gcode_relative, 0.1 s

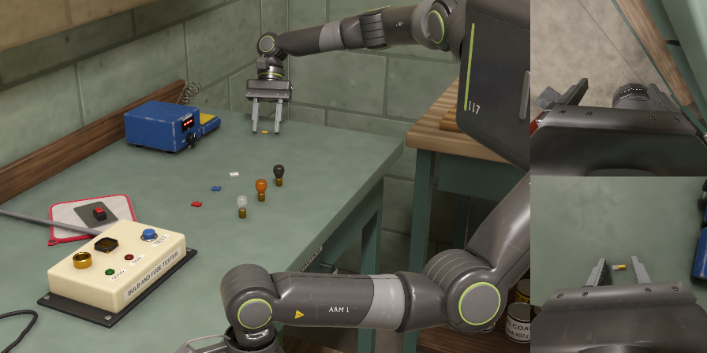R 339 -669 916, 25 47 -85, 88 -47 0, 45. L 640 234 852, 0 0 -100, 0 -100 0, 110. Camera 837 962 1576, -26 -87 -42, -95 30 -2

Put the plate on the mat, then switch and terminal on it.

T1 G91 G1 X0.1 Y-0.8 Z-0.3 A0.1 B0.1 C-0.5 S4.8
